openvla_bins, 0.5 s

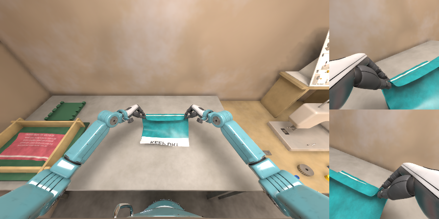R 134 45 676, -51 49 71, -8 -85 53, 0, tips 14 45 125, 17 56 126, 6 45 63. L -129 44 675, 51 49 71, -7 85 -53, 0, tips 14 -44 125, 17 -55 127, 6 -45 63. Base. Head 0 46. Camera 610, 0 -70 -72

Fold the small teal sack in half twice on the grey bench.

128 121 187 126 154 126 0 128 128 128 128 128 128 128 128 128 129 122 186 125 102 129 0 128 128 128 128 128 128 128 128 128 128 128 128 128 128
